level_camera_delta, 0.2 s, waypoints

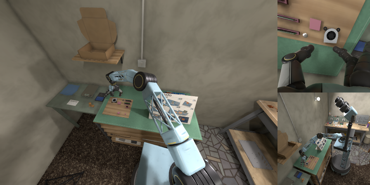R -268 844 720, -1 100 -1, -100 -1 0, 61, tips 0 -44 176, 30 125 157, 0 41 178, -30 125 156. Base. Head 15 48. Camera 1741, 0 74 67, 100 0 0

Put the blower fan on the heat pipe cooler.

R478510481500502500501i500500500m500500500r500500501
